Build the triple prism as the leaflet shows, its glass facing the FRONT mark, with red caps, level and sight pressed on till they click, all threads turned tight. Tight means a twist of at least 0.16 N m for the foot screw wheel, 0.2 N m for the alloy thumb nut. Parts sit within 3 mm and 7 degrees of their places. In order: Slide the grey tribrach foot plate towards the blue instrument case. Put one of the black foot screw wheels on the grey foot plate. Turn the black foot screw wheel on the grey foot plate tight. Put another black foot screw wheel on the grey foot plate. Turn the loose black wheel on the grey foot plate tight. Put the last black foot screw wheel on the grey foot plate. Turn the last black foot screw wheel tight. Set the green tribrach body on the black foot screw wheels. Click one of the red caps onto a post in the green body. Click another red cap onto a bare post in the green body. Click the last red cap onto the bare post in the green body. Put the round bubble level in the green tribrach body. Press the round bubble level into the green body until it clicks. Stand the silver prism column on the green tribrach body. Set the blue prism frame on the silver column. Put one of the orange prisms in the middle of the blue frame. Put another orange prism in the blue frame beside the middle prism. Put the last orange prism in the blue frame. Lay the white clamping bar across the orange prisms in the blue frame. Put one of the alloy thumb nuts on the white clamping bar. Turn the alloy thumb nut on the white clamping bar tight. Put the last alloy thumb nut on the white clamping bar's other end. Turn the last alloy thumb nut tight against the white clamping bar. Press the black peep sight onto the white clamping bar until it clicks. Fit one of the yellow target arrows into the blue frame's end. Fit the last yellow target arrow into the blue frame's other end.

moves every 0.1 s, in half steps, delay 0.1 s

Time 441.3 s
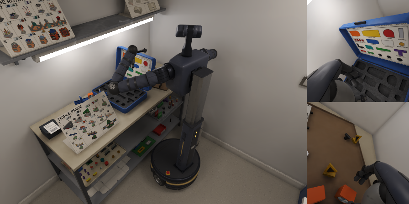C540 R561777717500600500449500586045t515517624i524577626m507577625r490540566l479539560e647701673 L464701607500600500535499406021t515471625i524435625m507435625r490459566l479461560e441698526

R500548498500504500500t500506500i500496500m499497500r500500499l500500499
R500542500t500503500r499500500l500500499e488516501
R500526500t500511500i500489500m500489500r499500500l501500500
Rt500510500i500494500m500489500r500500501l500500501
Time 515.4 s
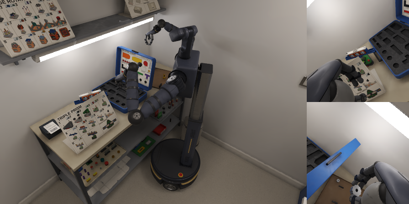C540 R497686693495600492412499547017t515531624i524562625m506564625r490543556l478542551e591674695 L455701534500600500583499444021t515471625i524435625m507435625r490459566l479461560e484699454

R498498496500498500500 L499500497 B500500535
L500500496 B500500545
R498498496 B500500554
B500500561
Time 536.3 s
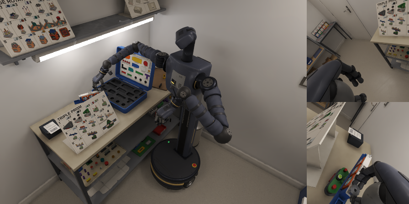C540 R394745589500600500414500449018t514530624i524564626m506562624r490541557l479541552e472677653 L521701449501600500594499533021t515471625i524435625m507435625r490459566l479461560e601698423

R498500496500584500500
R498500496502594500500t504515496m499496499r500501499
R498502498502606500500i499490497r500502499e442494444 Le498500500
R498502498502614500500
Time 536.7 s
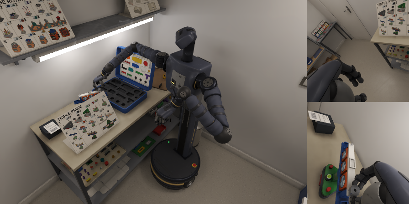C540 R394745589500600500401500516018t514530624i523564626m506562624r490542556l478541551e464676646 L521700449500600500594500533021t515471625i524435625m507435625r490459566l479461560e601698423

R494500499502618500500i499491497
R498504498502612498500
R498502500502598498500t505514496m500497499e450496421
R498502500502576498500t503508498i499495499m500498499
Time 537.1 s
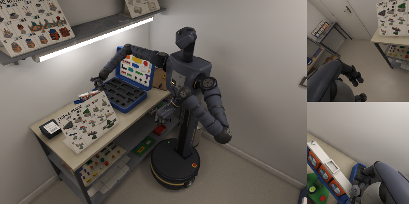C540 R393745588499600499445500583017t514530624i524563625m505562624r490543556l478542551e452675629 L521701448500600500594500533021t515471625i524435625m507435625r490459566l479461560e601698423

R498502500502546498500t500501500i500499500m500499500
R500504500502522498500t500499500i500501500m500501500
Rt501497500i500503500m500503500
Rt501497500i500504500m500504500
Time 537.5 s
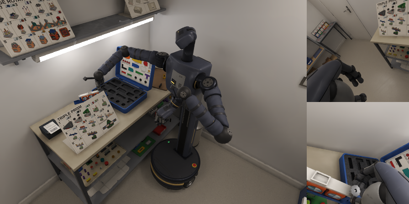C540 R393745588499600501472499596020t513528624i524564626m505563624r490543556l478542551e449675624 L521701449500600500594500533021t515471625i524435625m507435625r490459566l479461560e601698423

Rt501494500i500507500m500507500r500499502l500499501
Rm500507501r500498504l500499503
Rt501497500m501505501r500496505l500499503
Ri499501500m501502501r500498506l501499506
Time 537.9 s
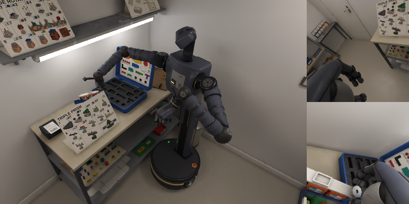C540 R393745588500600501472499596032t514523624i524570626m505570625r490542558l478541552e449675624 L521701448501600500594499533021t515471625i524435625m507435625r490459566l479461560e601698423

R502500500r500500504l500500504
R504500500r500501503l500500503
R504500500500482500500r500500502l500500502
R504500500500450500500r500500502
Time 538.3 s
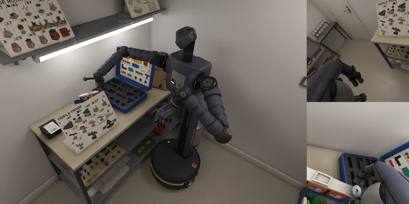C540 R393745588500600501472499596034t515523624i523571626m506572626r490541563l478540557e449675624 L521701448500600500594499533021t515471625i524435625m507435625r490459566l479461560e601698423

R504498502498418500500r500500502
R502498504498396500500
R502500504500384500500l501499501
R504500502500380500500
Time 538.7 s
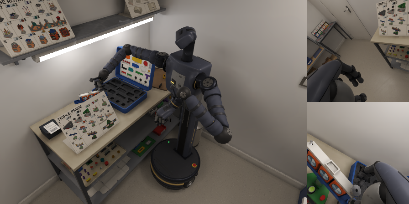C540 R394745588500600500419500559034t515523624i523571626m506572626r490540566l478540559e460676641 L521701448500600500594499533021t515471625i524435625m507435625r490459566l479461560e601698423

R502500500500388500500
R500500500498398500500
R500500502498410500500e542506536
R498498504498420500500
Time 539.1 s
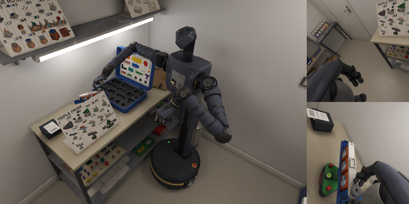C540 R394745588501600501401501483034t515523624i523571626m506572626r490540566l479539560e471677652 L521701449500600500594499533021t515471625i524435625m507435625r490459566l479461560e601698423

R498498502498428500500
R498498502498434500500
R498500502498436500500
R498500500498436500500
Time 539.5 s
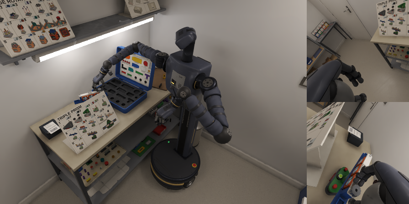C540 R394745589500600501423501436034t515523624i523571626m506572626r490540566l479539560e472677653 L521701449500600500594499533021t515471625i524435625m507435625r490459566l479461560e601699423

R498500500500432500500
R498500500500426500500
R498500500500418500500t500505500i500495500m500494500e458496460
R500500500500406500500e444490439 Le504496500
